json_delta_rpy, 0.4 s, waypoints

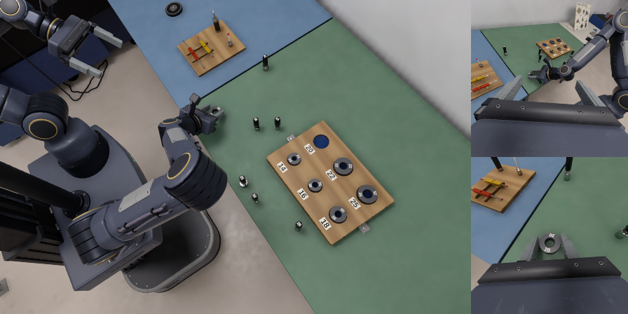R 490 26 25, 68 36 -64, 47 -88 0, 44. L 307 154 311, 53 -69 -49, -70 -68 22, 110. Base. Camera 364 -525 925, 10 38 -92, 83 -53 -13

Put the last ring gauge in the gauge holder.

{"right": {"position": {"x": 0.6, "y": -0.9, "z": 10.2}, "rotation": {"roll": -0.1, "pitch": 0.2, "yaw": -0.5}, "grip": 0.31}, "left": {"position": {"x": 0.2, "y": 0.0, "z": -0.1}}, "base": {"forward": 0.1, "left": 0.0, "turn_left": 0.0}}
